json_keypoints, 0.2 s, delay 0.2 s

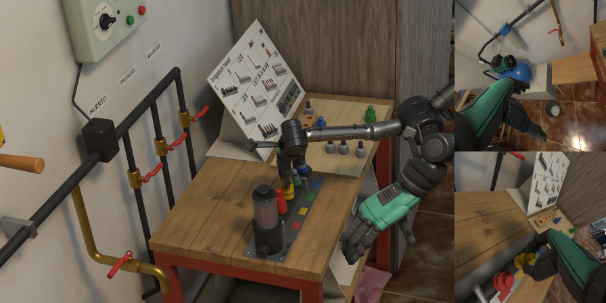R 582 -226 857, 2 1 -100, 5 -100 -1, 22, tips 14 27 124, 23 64 124, 6 64 124, -10 43 56, -22 42 51. L 428 306 1074, -1 0 -100, -99 -17 0, 96, tips 15 12 123, 21 -106 124, 4 -106 125, -13 -107 122, -28 -104 102. Base. Camera 594 1347 1970, 7 -84 -54, -99 -1 -11
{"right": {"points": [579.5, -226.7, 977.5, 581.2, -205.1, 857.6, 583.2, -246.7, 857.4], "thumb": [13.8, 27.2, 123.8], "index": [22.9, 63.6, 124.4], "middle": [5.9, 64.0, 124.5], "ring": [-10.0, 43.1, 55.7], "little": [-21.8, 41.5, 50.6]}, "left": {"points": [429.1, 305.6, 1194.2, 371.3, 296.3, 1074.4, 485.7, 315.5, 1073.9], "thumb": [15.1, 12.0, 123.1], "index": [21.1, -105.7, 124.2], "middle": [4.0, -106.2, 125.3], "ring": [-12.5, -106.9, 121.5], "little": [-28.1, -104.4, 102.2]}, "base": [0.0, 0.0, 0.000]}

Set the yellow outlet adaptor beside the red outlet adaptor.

{"right": {"points": [577.7, -225.7, 978.3, 579.1, -211.1, 858.4, 581.3, -238.0, 858.2], "thumb": [14.3, 33.2, 122.9], "index": [23.0, 61.8, 124.4], "middle": [6.0, 62.0, 124.5], "ring": [-10.3, 42.6, 56.0], "little": [-21.4, 41.5, 50.6]}, "left": {"points": [428.2, 304.5, 1195.0, 370.4, 295.3, 1075.2, 484.8, 314.5, 1074.7]}}
